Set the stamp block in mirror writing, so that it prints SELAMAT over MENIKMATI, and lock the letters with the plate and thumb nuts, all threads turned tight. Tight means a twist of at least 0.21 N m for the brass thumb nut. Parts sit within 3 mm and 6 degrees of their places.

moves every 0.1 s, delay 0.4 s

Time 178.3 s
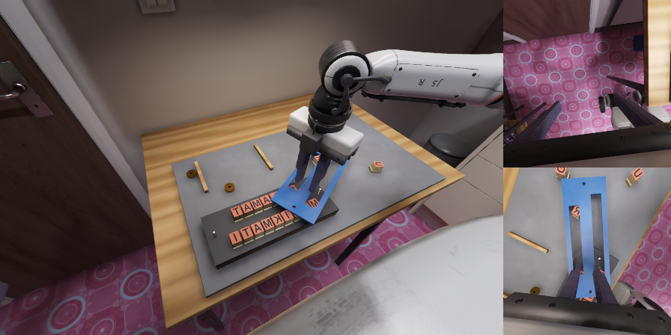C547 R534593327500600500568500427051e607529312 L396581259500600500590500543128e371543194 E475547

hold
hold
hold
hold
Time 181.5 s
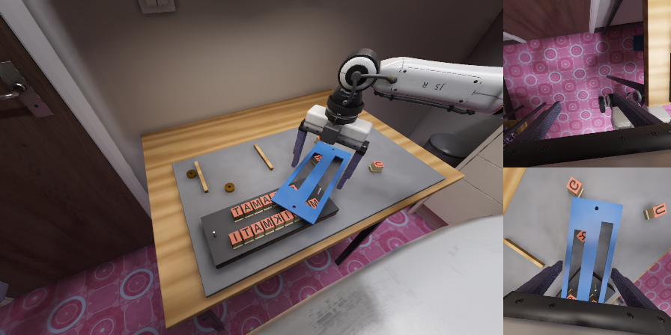C547 R544601340494600494582502442107e613533306 L396581259500600500590500543128e371543194 E475547

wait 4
R500496500
R500491500
R499488499500501499500
R497487498501502497500
R491488493501504496500
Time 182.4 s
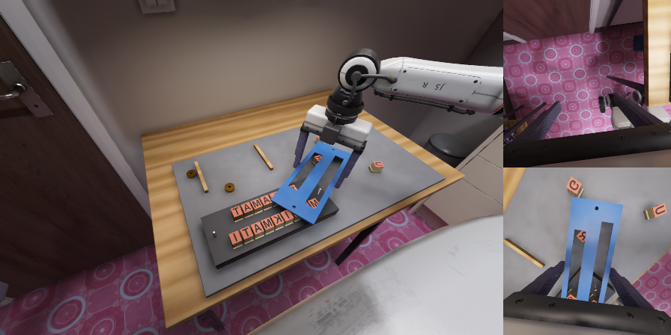C547 R544601340494600494582501442107e613533306 L396581259500600500590500543128e371543194 E475547

R485491487501507496500
R479495481502510496500e486493512
R473498476502512497500e481492515
R469499474501513498500
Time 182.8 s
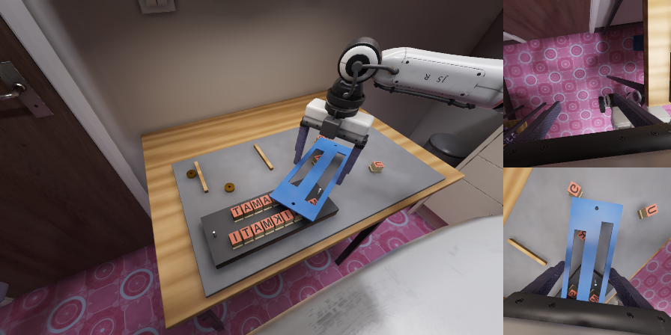C547 R543596339497600495580500440107e612532307 L396581259500600500590500543128e371543194 E475547

R468500473501514500500
R468500472501514501500
R469501473501514501500
R472503476500513501500
